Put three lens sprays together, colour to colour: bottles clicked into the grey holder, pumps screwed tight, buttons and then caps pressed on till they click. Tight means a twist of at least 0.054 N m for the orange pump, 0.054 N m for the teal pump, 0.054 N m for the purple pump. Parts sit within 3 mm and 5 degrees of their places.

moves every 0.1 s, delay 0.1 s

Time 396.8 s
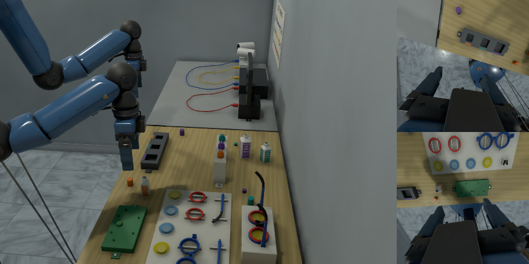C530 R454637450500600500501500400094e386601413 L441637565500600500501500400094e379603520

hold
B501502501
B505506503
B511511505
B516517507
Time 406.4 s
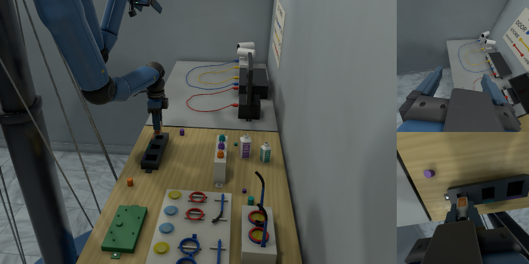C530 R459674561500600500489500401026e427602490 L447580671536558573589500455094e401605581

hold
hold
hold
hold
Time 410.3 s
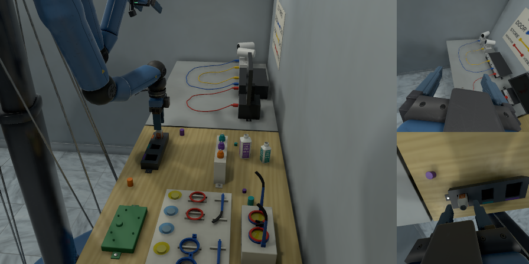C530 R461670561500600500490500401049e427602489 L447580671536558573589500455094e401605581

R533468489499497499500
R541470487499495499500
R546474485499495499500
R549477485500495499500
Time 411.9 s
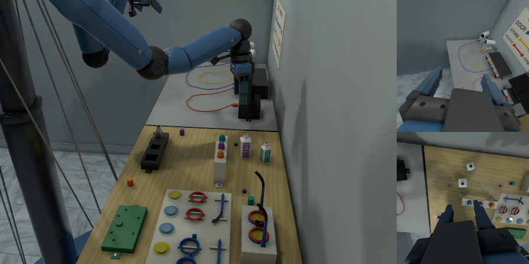C530 R540628535507600501519500402049e468582494 L447580671536558573589500455094e401605581

R543482486501495498500
R536485489501496498500
R525489492500498499500
R516493495500499499500
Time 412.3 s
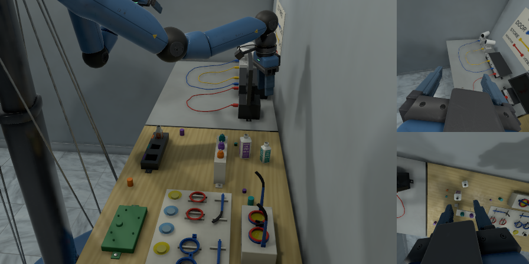C530 R561620528509600503527500404049e484566494 L447580671536558573589500455094e401605581

R508496497500499499500
hold
hold
hold
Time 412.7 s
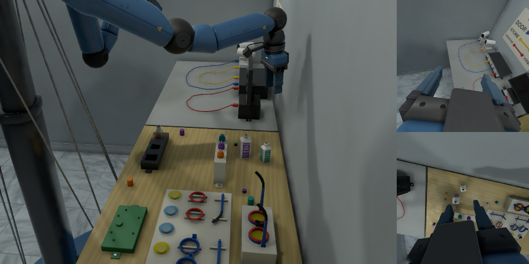C530 R564619527510599503528500404049e485564493 L447580671536558573589500455094e401605581

hold
R500503500e500503500 L500503500e500503500
R500508500e500508500 L500508500e500508500
R500514500e500514500 L500514500e500515500
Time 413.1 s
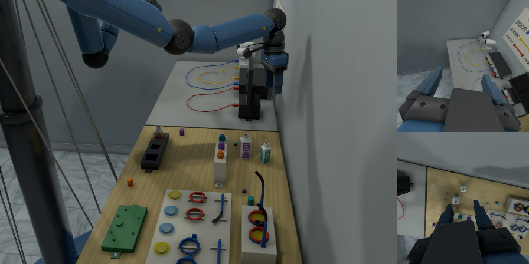C530 R564620527510599503528500404049e485565493 L447581671536558573589500455094e401606581

R500519500e500518500 L500519500e500519500
R500523500e500520500 L500523500e499521497
R500524500e500520500 L500524500e498521496
R499522500e500520500 L500522500e499520498
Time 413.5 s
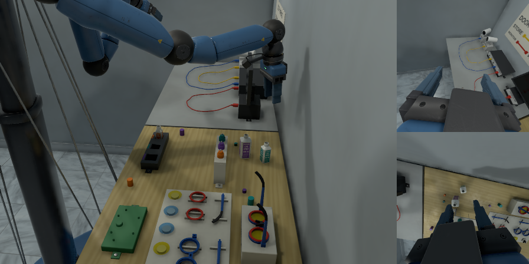C530 R564631527510599503528500404049e485575494 L447591672536558573589500455094e401616580

R499519500e500520500 L499520499e500520500
R500519500e500520500 L499519499e500520500
R500520500e500520500 L500520500e500520500
R500520500e500520500 L500520500e500520500
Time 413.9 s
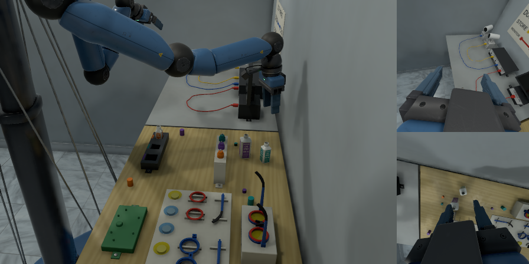C530 R564639527510599503528500404049e485581494 L447599671536558573589500455094e400622580

R500519500e500520500 L500519500e500520501
R500519500e500520500 L500519500e500520501
R500519500e500520500 L500519500e500520500
R500519500e500519500 L499519500e500520500
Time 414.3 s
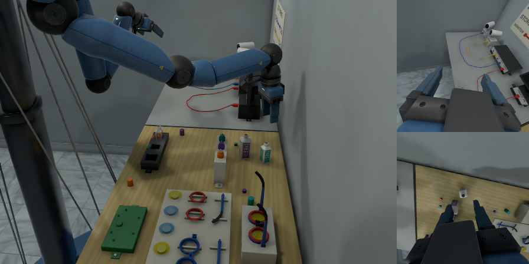C530 R564649527510599503528500404049e485593494 L447609671536558573589500455094e400633580

R500518500e500519500 L499519500e500520501
R500518500e500520500 L500519500e500520501
R499519500e500520500 L500519500e500520500
R499520499e500520500 L500520499e500520500
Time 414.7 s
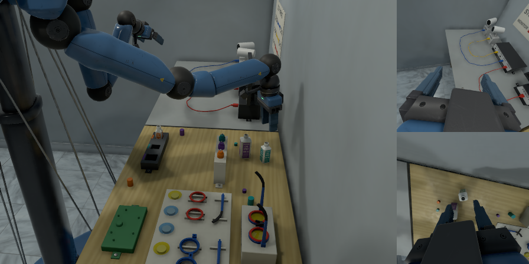C530 R564656527510599503528500404049e485599494 L447617671536558573589500455094e400640580

R500519499e500520500 L500518499e500520501
R500515500e501519500 L500514500e502519505
R500508500e501514501 L499509500e503514505
hold
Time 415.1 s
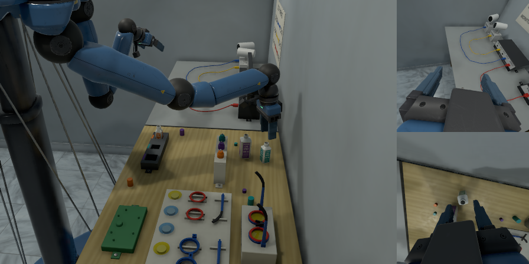C530 R564664527510599503528500404049e485608493 L447624671536558573589500455094e401649581

hold
hold
hold
hold
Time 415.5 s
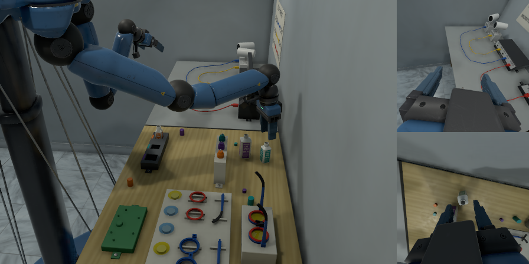C530 R564664527510599503528500404049e485609494 L447624671536558573589500455094e401650581

R500505500
R500509500
R499508500 L500500500
R499504500
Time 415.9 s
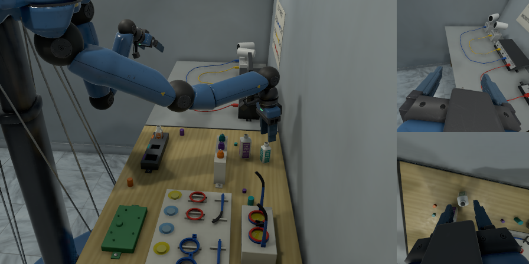C530 R564666527510599503528500404049e485610493 L447625671536558573589500455094e401650581

R500502500
hold
hold
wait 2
R499510500
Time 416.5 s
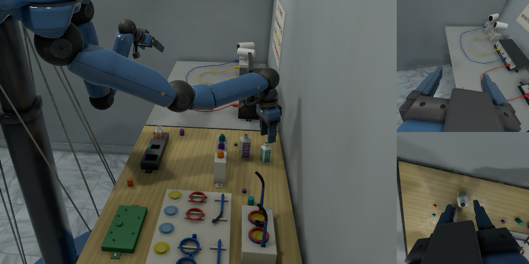C530 R564667527510599503528500404049e485610493 L447625671536558573589500455094e401650581

R498522500
R498528500
R500528500
R501523500
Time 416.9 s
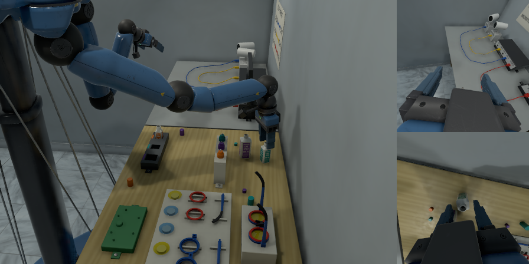C530 R563677527510600503528500404049e485609494 L447625671536558573589500455094e401650581

R500515500
R500507500
R500502500
hold
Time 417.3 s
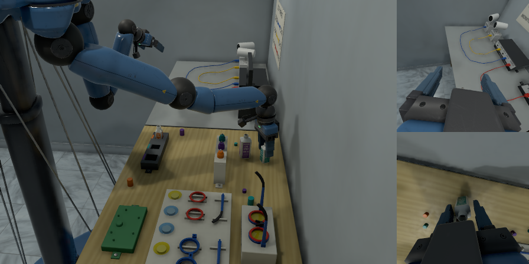C530 R564682527510599503528500404049e486607494 L447625671536558573589500455094e401650581

R499500500500500500474
hold
hold
hold
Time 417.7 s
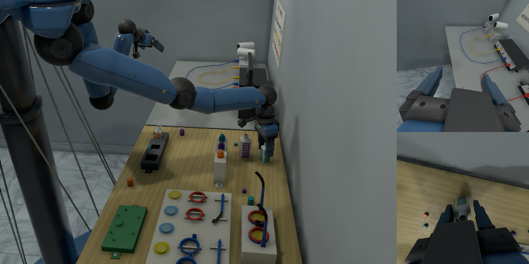C530 R564683527510599503528500404049e486608494 L447625671536558573589500455094e401650581

hold
hold
hold
hold
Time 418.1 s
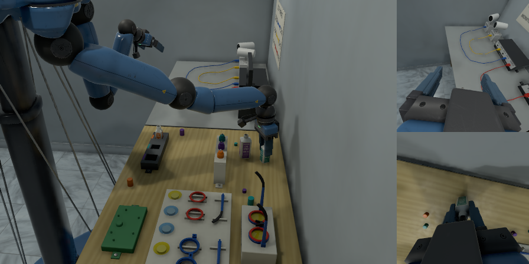C530 R564683527510599503528500404030e486608494 L447625671536558573589500455094e401650581

R500499499500500500492
hold
R500500500
hold
hold
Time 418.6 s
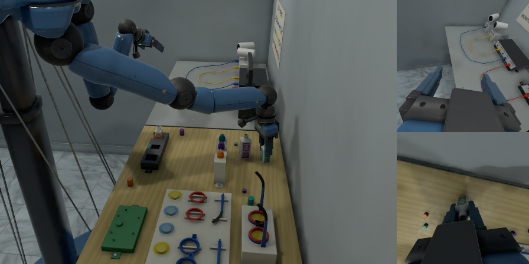C530 R564683527510599503528500404029e486608494 L447625671536558573589500455094e401650581

R500499500500500500504 L500499500
R500495500e500495500 L500495500e500495500
R500487500e500487500 L500487500e500487500
R500479500e500481500 L500479500e500481501
R499474499e499481500 L499475500e502479503
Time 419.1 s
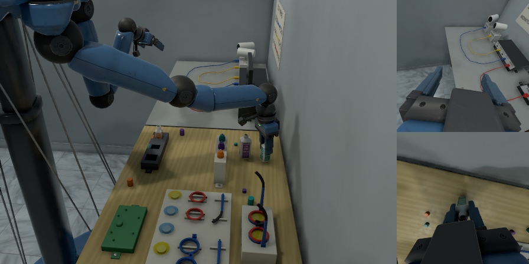C530 R564679527510599503528500404029e486603494 L447621671536558573589500455094e401645582

R499474499e499482499 L499475500e502479504
R499478500e499481500 L499477500e501480502
R500481500e500479500 L500480500e500480499
R500484500e501477501 L500484500e498480496
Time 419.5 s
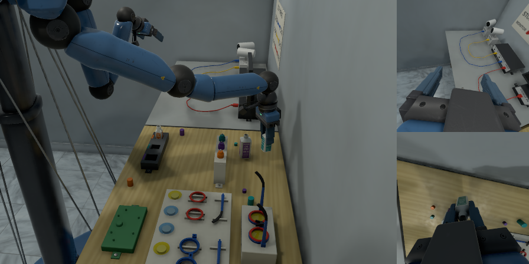C530 R564668527510599503528500404030e486594494 L447610671536558573589500455094e402636583

R500490500e502481501 L500491499e497485493
hold
hold
hold
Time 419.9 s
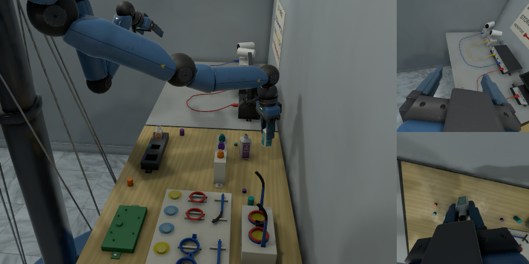C530 R564664527510599503528500404030e486589494 L447607671536558573589500455094e401632581

hold
R500498500
R498490500
R496481501500501500500
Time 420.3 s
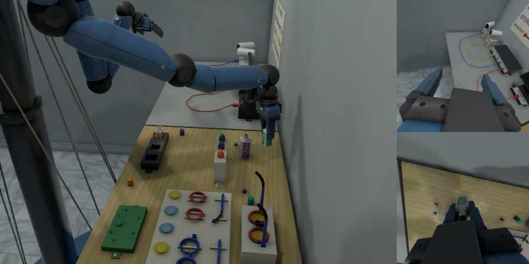C530 R564664527510599503528500404030e486590494 L447607671536558573589500455094e401632581

R489477506500502500500
R481477510500503500500
R469484514500505500500
R460491518500506501500
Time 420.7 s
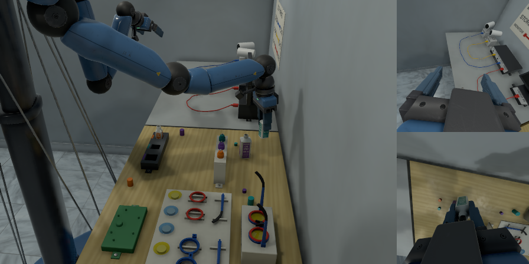C530 R559655529510599503525500403030e481597494 L447607671536558573589500455094e401632581

R454498518499506501500
R451502517500506500500
R448504514500506500500
R448505512500506501500
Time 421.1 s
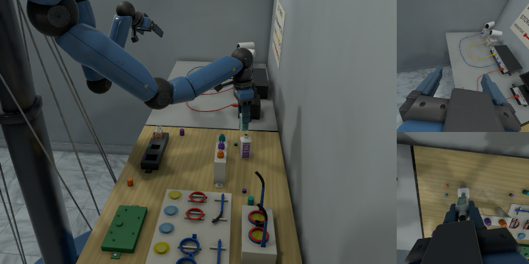C530 R540653537511599502516500401030e467610495 L447607671536558573589500455094e401632581

R448505510500506501500
R447505508500506501500
R447505507500506501500
R447505505500505501500
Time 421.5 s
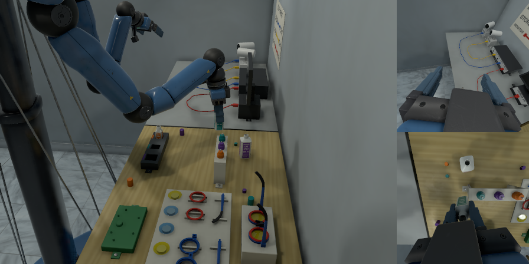C530 R514655542511599501506500400030e448622492 L447607671536558573589500455094e401632581

R447504503500505500500
R447504502500505500500
R447505501500505501500
R447507500500505501500
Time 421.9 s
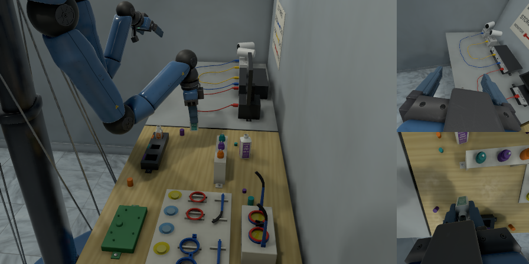C530 R491657543511599500498500400030e434628486 L447607671536558573589500455094e401632581

R448510499500504501500
R450512498500504501500
R456516498500504501500
R464519498500503500500
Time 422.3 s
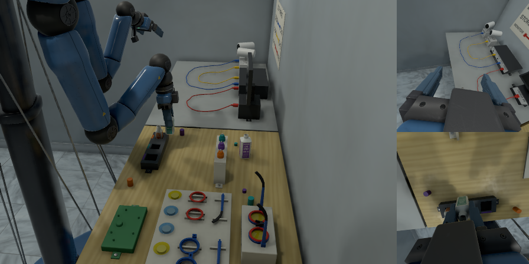C530 R471661543510599499492500400030e425631480 L447607671536558573589500455094e401632581

R476520499
R486519499500501501500
R494514500
R498508500
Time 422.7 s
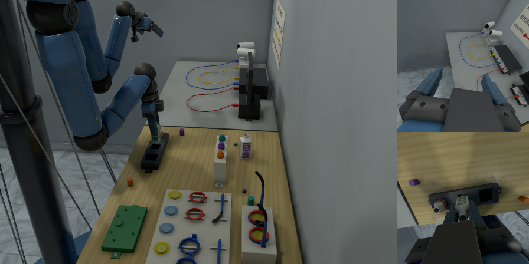C530 R459669542510599499489500401030e420632474 L447607671536558573589500455094e401632581

R500503500
hold
hold
R500500500500500500490
hold
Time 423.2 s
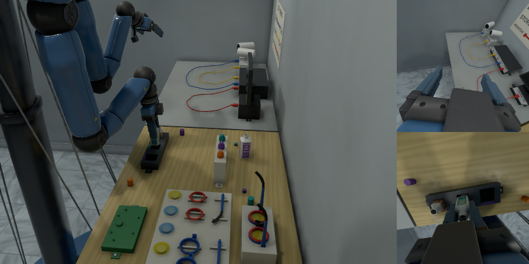C530 R459672542510600499489500401031e420633473 L447607671536558573589500455094e401632581

hold
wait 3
R500507500
R500514500
R500515500
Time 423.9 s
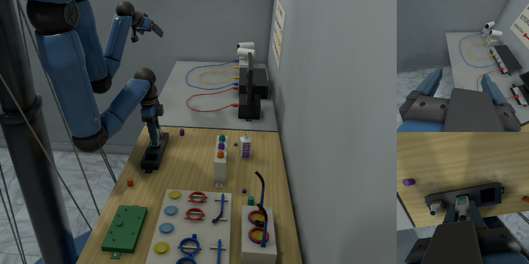C530 R459675542510600498489499401031e419633473 L447607671536558573589500455094e401632581

R500514500
R500514500
R500514500
R500512500
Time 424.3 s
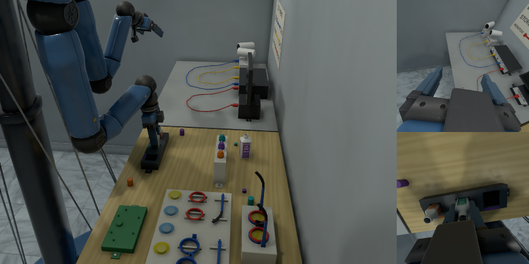C530 R459680542510600498489499401031e419633472 L447606671536558573589500455094e401632581

R500514500
R500514500500500500500
hold
hold
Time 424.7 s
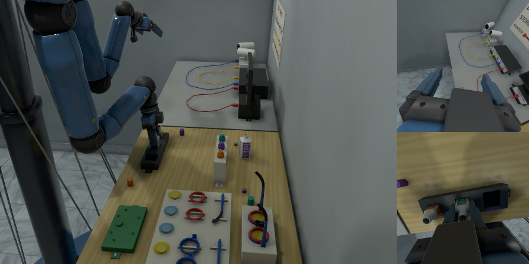C530 R458680542510599499489500401031e419633472 L446606671536558573589500455094e401632581

hold
R500509500
R500504500
R500501500
R500499500
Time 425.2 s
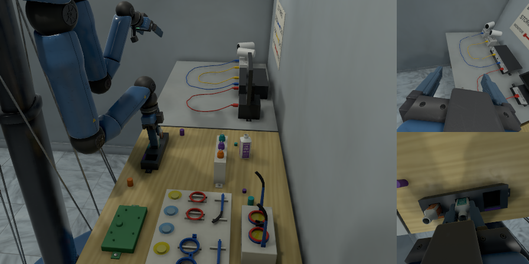C530 R459680542510599499489500401031e419633472 L447607671536558573589500455094e401632581

R500498500
hold
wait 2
R500500500500500500515
R500501500
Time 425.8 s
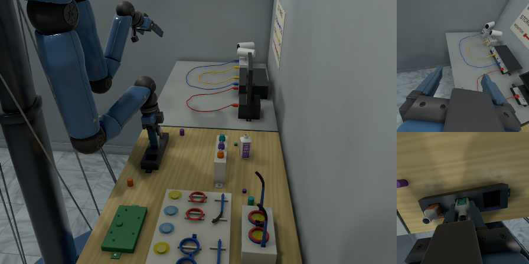C530 R459680542510599499489500401031e419633472 L447606671536558573589500455094e401632581

hold
hold
hold
hold
hold
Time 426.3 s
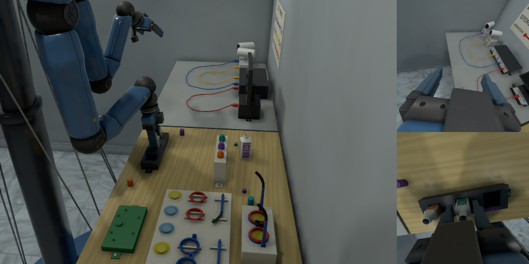C530 R459681542510599499489500401046e419633472 L447607671536558573589500455094e401632581

R502491499500500500511
R506480499
R516474499500499501500
R528474499500498501500
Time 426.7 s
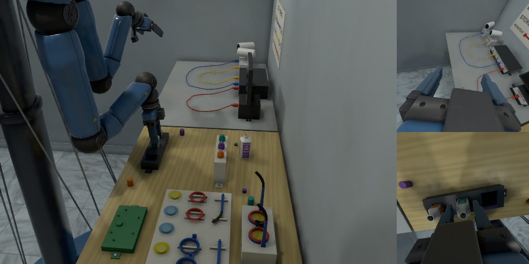C530 R462673542510600499489500401057e420633474 L447607671536558573589500455094e401632581

R539476498500498501500
R546479497500498502500
R550484496500497502500
R552487496500497501500
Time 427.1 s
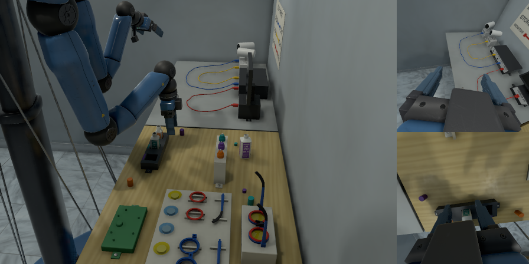C530 R481664541507600500493500400057e430630482 L447607671536558573589500455094e401632581

R552488496500497501500
R552489496500497501500
R552489497500497501500
R552489497500497501500
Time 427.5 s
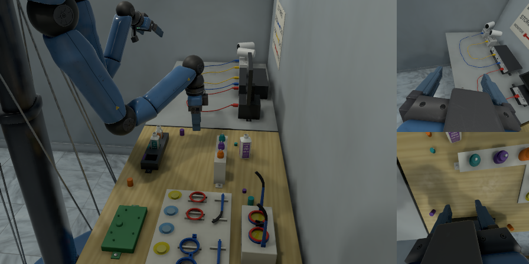C530 R502660539505600500497500400057e440626487 L447607671536558573589500455094e401632581

R552489496500497501500
R552490496500497501500
R552493496500498501500
R551496496500498501500
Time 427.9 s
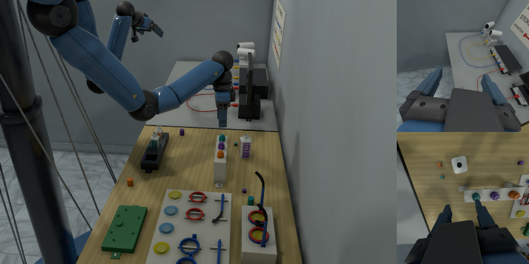C530 R528656537502600500502500400057e462614494 L447607671536558573589500455094e401632581

R544503497500497501500
R535509498
R523515499500499500500
R513517500
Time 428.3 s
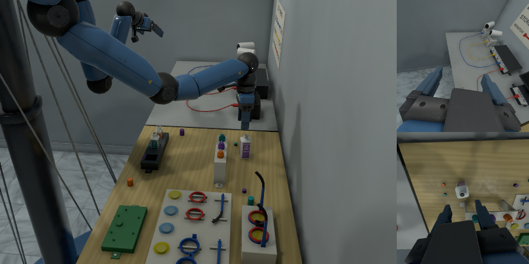C530 R544659536500600500505500400057e474602497 L447607671536558573589500455094e401632581

R506514500
R502508500
R500503500
hold
